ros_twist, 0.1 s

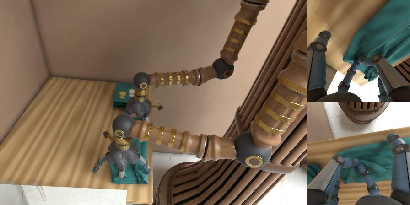R 492 -73 36, 0 0 -100, 73 68 0, 0, tips 0 -14 176, 116 0 177, 0 6 174, -116 0 177. L 509 219 36, 0 0 -100, 13 -99 0, 0, tips 0 10 175, 116 0 177, 0 -8 173, -116 0 177. Camera 415 692 827, 1 -77 -63, -99 -10 12

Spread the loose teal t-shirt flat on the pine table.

right_twist: {linear: {x: 0.000, y: 0.000, z: 0.000}, angular: {x: 0.00, y: 0.00, z: 0.00}}
right_gripper: {position: 0.003}
right_thumb: {thumb_x: 0.000, thumb_y: -0.060, thumb_z: 0.030}
right_index: {index_x: 0.120, index_y: 0.000, index_z: -0.080}
right_middle: {middle_x: 0.000, middle_y: 0.100, middle_z: 0.040}
right_ring: {ring_x: -0.120, ring_y: 0.000, ring_z: -0.070}
left_twist: {linear: {x: 0.000, y: 0.000, z: 0.000}, angular: {x: 0.00, y: 0.00, z: 0.00}}
left_gripper: {position: 0.003}
left_thumb: {thumb_x: 0.000, thumb_y: 0.070, thumb_z: 0.030}
left_index: {index_x: 0.120, index_y: 0.000, index_z: -0.080}
left_middle: {middle_x: 0.000, middle_y: -0.090, middle_z: 0.040}
left_ring: {ring_x: -0.090, ring_y: 0.000, ring_z: -0.050}
